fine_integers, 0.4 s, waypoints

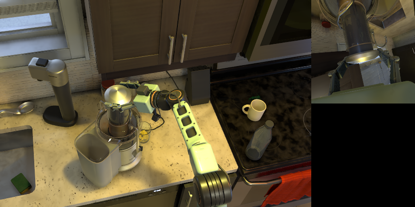R 642 193 465, 60 68 -43, -75 66 -1, 102. Base. Camera -204 305 1553, 57 -18 -80, -25 -97 5
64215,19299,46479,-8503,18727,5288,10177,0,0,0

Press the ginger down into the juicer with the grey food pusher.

64459,19442,44979,-8583,18868,5250,9587,6,-5,1
